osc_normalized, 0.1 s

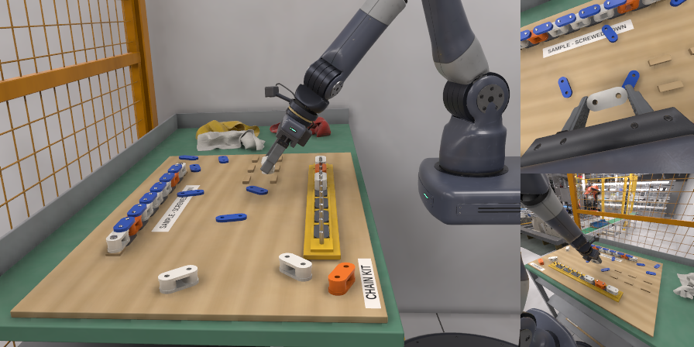R 531 110 100, 58 1 -82, 3 -100 1, 65. Base. Camera 398 1256 422, 13 -95 -29, -99 -12 -5

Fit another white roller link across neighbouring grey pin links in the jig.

[-0.108, 0.110, 0.001, 0.000, 0.000, 0.000, 0.00, 0.000, 0.000, 0.000]
